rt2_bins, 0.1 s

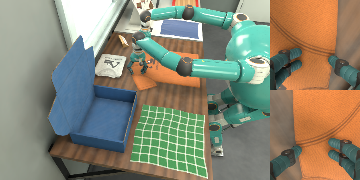R 676 -115 24, -1 0 -100, -92 40 1, 46, tips 0 -32 146, 12 31 147, -12 31 147. L 676 129 19, 1 0 -100, 92 40 1, 45, tips 0 32 146, 12 -31 147, -12 -31 147. Base. Camera 514 1051 825, 13 -68 -72, -98 -20 1

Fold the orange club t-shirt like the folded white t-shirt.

0 128 128 126 128 128 128 163 128 128 128 128 128 128 128 128 128 128 128 126 128 128 128 163 128 128 128 128 128 128 128 128 128 128 128 128
